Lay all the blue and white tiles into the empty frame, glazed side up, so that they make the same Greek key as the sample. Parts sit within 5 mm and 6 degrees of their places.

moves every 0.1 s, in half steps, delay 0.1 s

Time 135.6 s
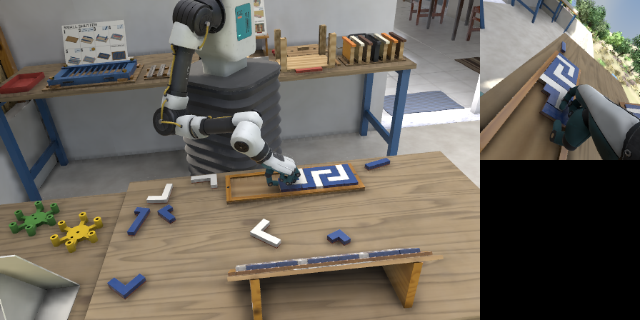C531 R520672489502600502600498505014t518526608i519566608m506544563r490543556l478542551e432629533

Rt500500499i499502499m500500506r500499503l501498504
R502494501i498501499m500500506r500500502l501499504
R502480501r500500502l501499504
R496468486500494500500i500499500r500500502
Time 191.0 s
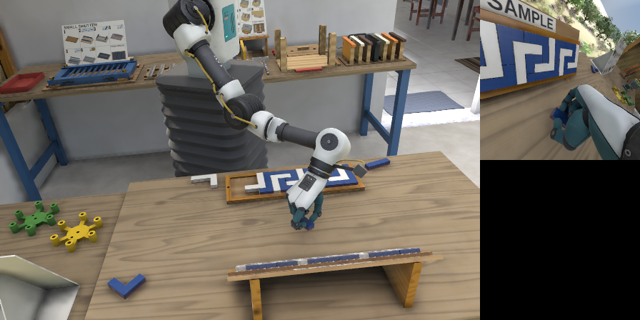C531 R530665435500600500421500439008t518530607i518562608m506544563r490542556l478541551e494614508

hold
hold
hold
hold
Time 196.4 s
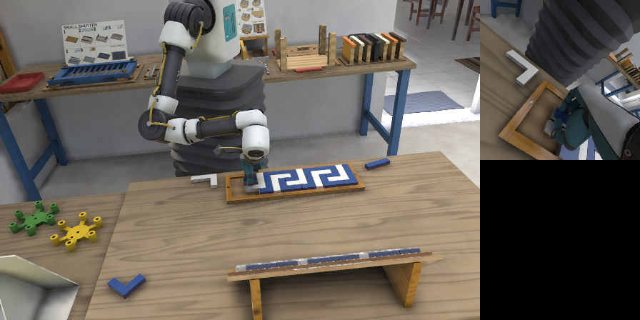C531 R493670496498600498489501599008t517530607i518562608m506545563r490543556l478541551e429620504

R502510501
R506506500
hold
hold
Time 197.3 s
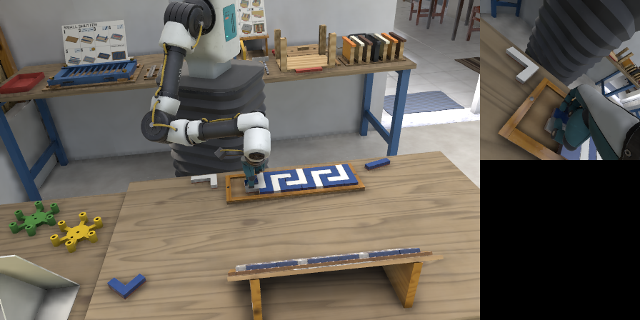C531 R494672495498600498489502599008t517530607i518562608m506545563r490543556l478541551e430621505

Rt500498500i500501500
Rt500495502i500504500
Rt500493502i499507500m500500501r500500501l500500501
Rt500496500m500499505r500500503l500500503
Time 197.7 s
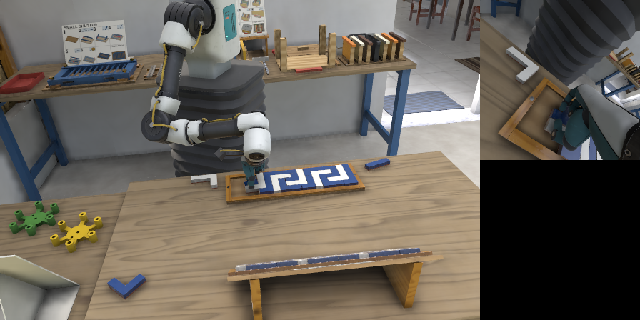C531 R494672495498600498489502599010t517529607i518563608m506545563r490543556l478541551e430621505

Rt500498498i500503499m500500506r500499503l500499503
Ri500500499m500500506r500498506l501498505
R502498501m500500505r500499504l500499503
R502490501t500501500m500499505r500500504l500500503
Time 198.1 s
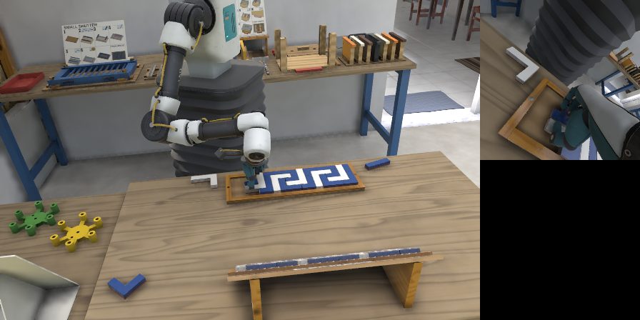C531 R494672495498600498489502599017t517525606i517569608m506545569r490541560l478540555e430621505

R502482501r500500502l500500502
R500478503r500500502
R500478503r500500502l501500501
R502482501l501500501
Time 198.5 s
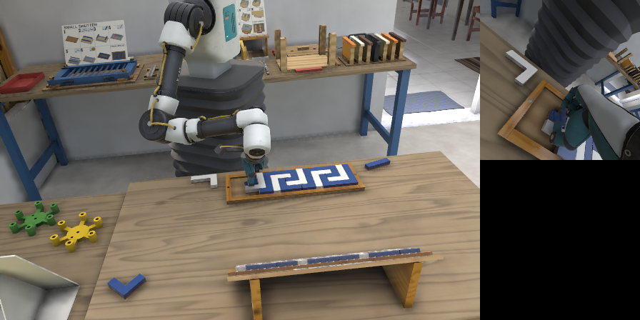C531 R494668495498600498489502599016t517525606i517569608m506544574r490541564l478540558e429619503

R502488501r500499501
Rl500499501
hold
hold
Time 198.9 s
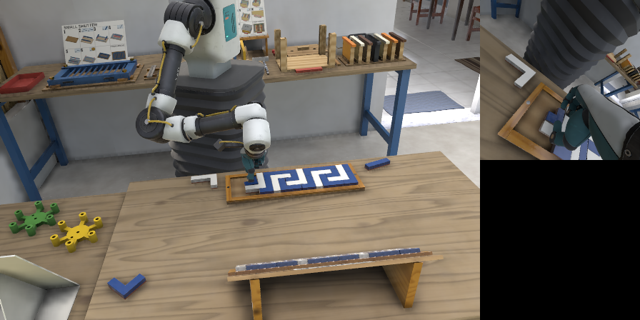C531 R494665495498600498489502599015t517526606i517569608m506544574r490540566l479539559e428617500

hold
hold
B498498496
B493494487
B486488475
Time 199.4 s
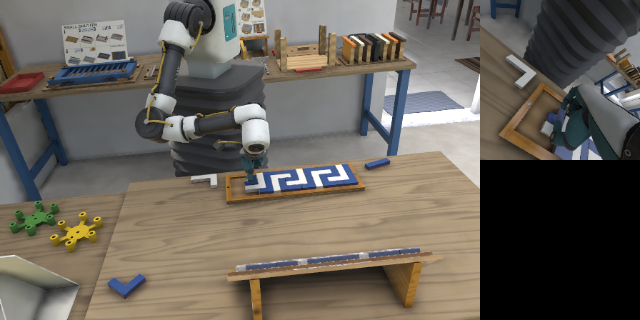C531 R493665495498600498490502599015t517526606i517569608m506544574r490540566l478539560e427617500

B479483464
B474479456
B471476450
R500500503 B470475447
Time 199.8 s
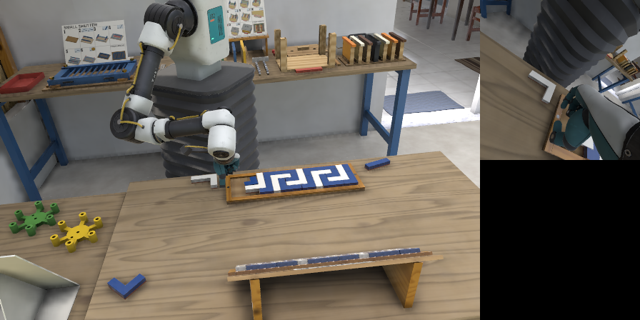C531 R473665491498600498499501600015t517526606i517569608m506544574r490540566l478539560e408617503

B469475446
B471477449
B475479455
B479483463
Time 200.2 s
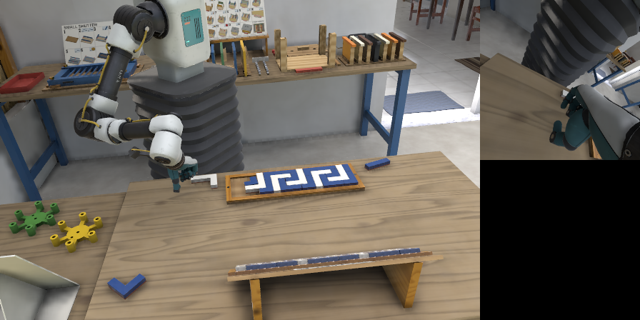C531 R437665488498600499517501599015t517526606i517569608m506544574r490540566l478539560e379617510

B485488474
B492493486
hold
hold
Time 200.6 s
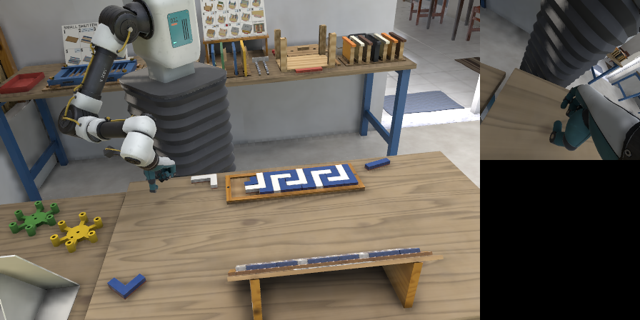C531 R423665490498600499524502597015t517526606i517569608m506544574r490540566l478539560e364617517

hold
hold
hold
R501496472500514500500
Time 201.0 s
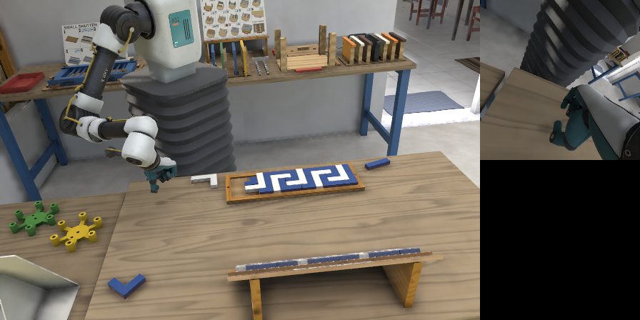C531 R424665489498600499524502597015t517526606i517569608m506544574r490540566l478539560e364617516

R499492436500532500500
R498494401500550500500
R495498377500564500500
R495498370500570497500
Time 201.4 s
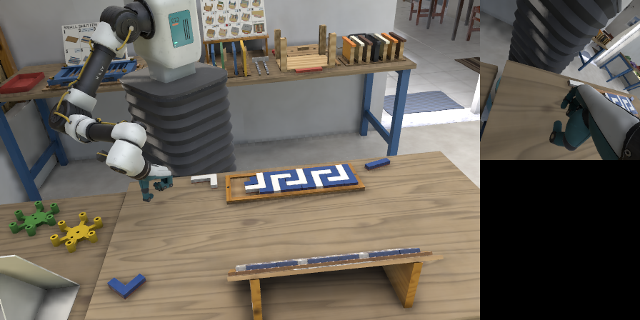C531 R423664473497600500550501587015t517526606i517569608m506544574r490540566l478539560e362611509

R495498370497570497500
R495500377498570499500
R497502384498570499500
R497504387497572500500
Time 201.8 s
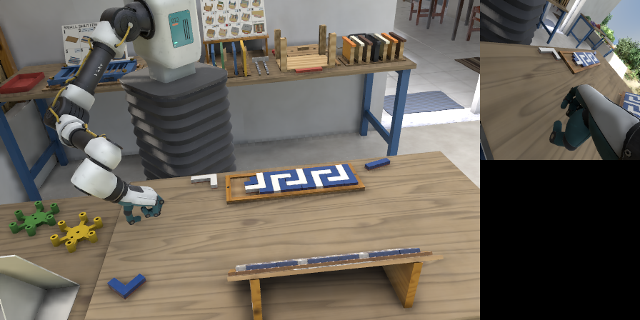C531 R421664446499600502587500550015t517526606i517569608m506544574r490540566l478539560e364605499

R497506390497572500500
R499506397497572500500
R498506404497572500500
R497508408497572500500
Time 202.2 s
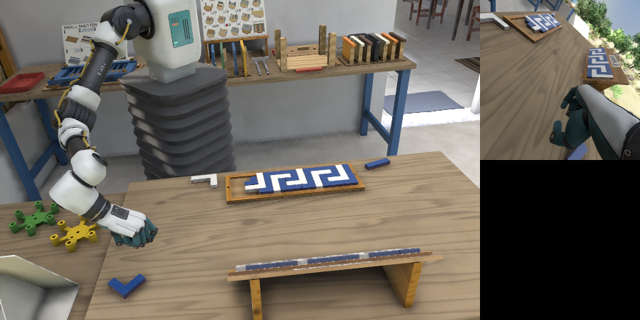C531 R420664422499600502600501499015t517526606i517569608m506544574r490540566l478539560e372604494

R499510412497570500500
R501510425497564500500
R501512440497554500500
R503514460496538502500
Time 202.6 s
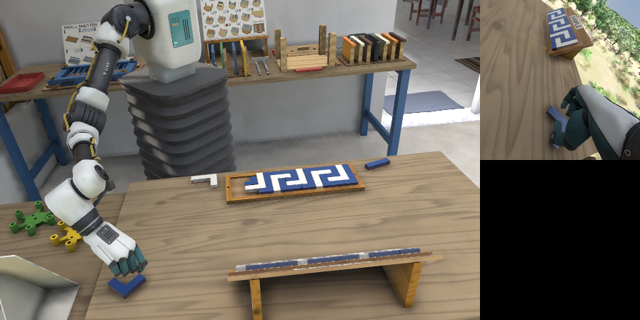C531 R419666404501600501587500451015t517526606i517569608m506544574r490540566l478539560e381605490

R502516476497524500500
R502512491499512502500
hold
hold
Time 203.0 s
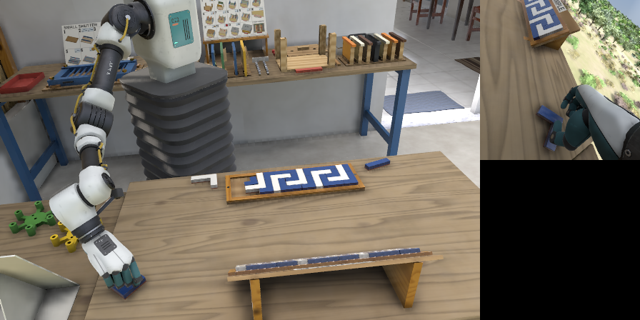C531 R419668399500600500578500438015t517526606i517569608m506544574r490540566l478539560e386606489

hold
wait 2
R503500503
hold
R503500503
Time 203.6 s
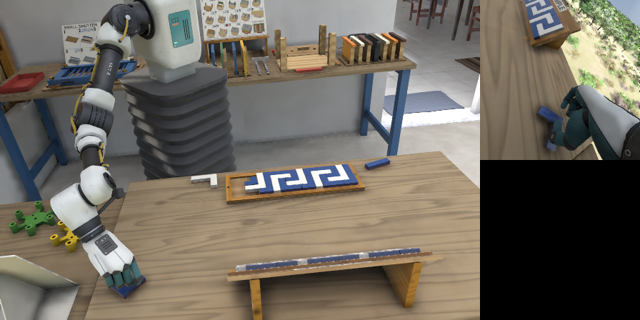C531 R419668399500600500579500438015t517526606i517569608m506544574r490540566l478539560e386606490

hold
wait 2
R503510503
R503520503
R503526503
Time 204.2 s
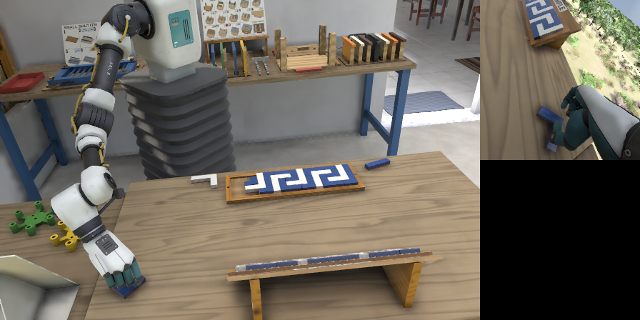C531 R420669399500600500579500438015t517526606i517569608m506544574r490540566l478539560e387606490

R502526501
R502522501
R500516503
R500508503
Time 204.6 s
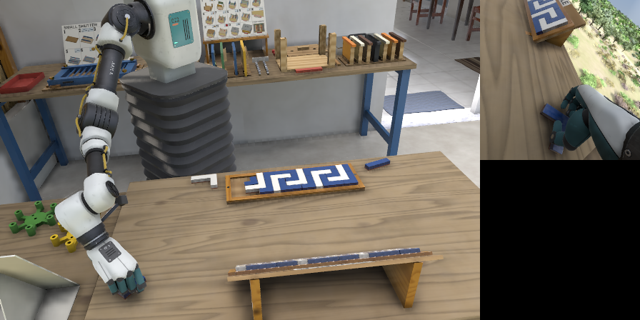C531 R420674399500600500579500438015t517526606i517569608m506544574r490540566l478539560e390606489

hold
hold
Rt500505500i500495500
hold
Ri501495500
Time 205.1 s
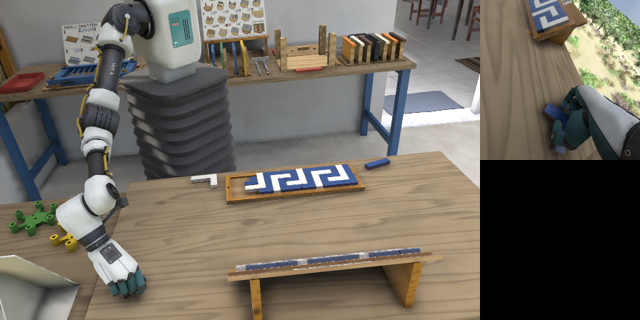C531 R420675399500600500579500438014t517527606i517567608m506544574r490540566l478539560e391606489

Rt500497500i501495500
Rt500497500i500499500
Rt500503498i500497498m500500499r500500499l501500499
Rt500509497i501493496m500500497r500500497l501500497
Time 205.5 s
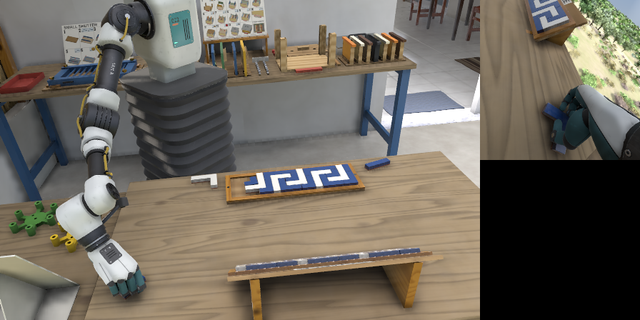C531 R420675399500600500579500438011t517527607i518562608m506544574r490540566l478539560e391606489

Rt501512496i502489495
R502492501m500500497r500500497l501500497
R502480501t501511495i502488494m500500497r500500497l501501497
R500468503t501512494m500500497r500500497
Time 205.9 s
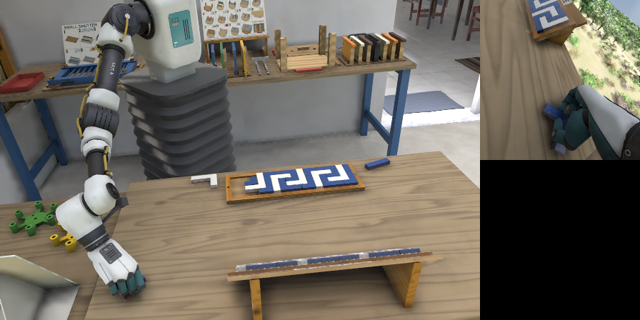C531 R420675399500600500579500438008t517530606i518562608m506544571r490540563l479539557e391606489

R500460503m500500497r500500497l500500498
R500462503m500500497r500501497l500500498
R500472503
R502484504m500500497r500501498l500501498
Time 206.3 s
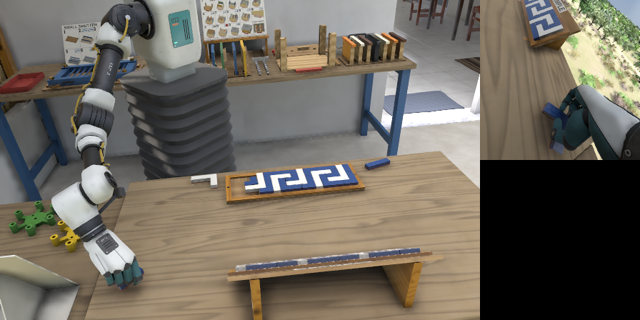C531 R420667399500600500579500438008t518530607i518562608m507544567r490540559l479540553e386606490

R502492501
hold
Rm500501499r499501499l500501499
hold
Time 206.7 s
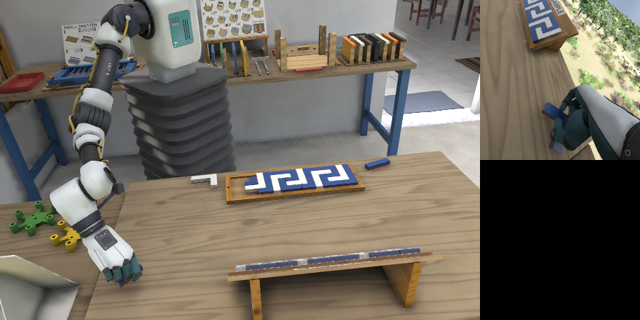C531 R420665399500600500579500438008t518530607i518562608m507544564r491541557l479540552e384606490

B499503502
Rr500502499 B495510507
B488521514
B482531521
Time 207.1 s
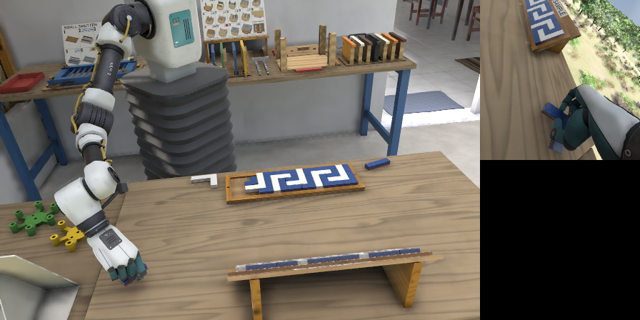C531 R424666401500600500579500439008t518530607i518562608m507545563r490543556l478541551e386606491

B478539526
B475543529
B474545531
B474543530
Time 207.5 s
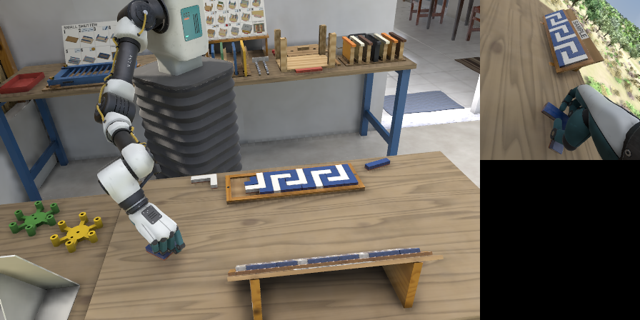C531 R444665421500600500584500446008t518530607i518562608m507545563r490543556l478541551e398606506

B477539528
B481532523
B487524516
B493514509
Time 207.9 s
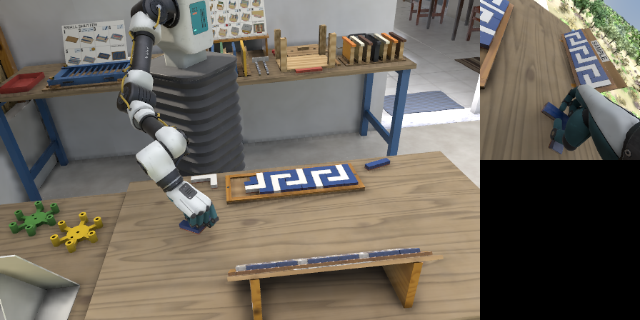C531 R460665440500600500588500452008t518530607i518562608m507545563r490543556l478541551e410606522

hold
hold
hold
hold
